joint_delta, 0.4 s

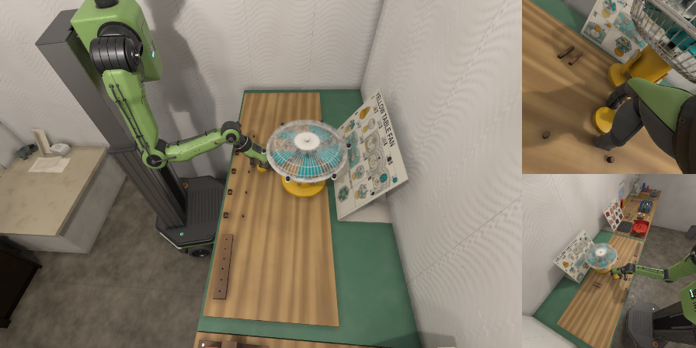R joints -5 13 109 -69 23, 456 -250 24, 0 0 -100, 95 -30 0, 66, tips 15 6 124, 24 87 126, 6 87 125, -10 40 67. Torso joints 820. Base. Camera 414 -955 887, 3 61 -79, 99 -13 -7

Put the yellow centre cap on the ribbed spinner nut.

R500500498503500491t500505500i500496500m500495500r500500500 B500500500
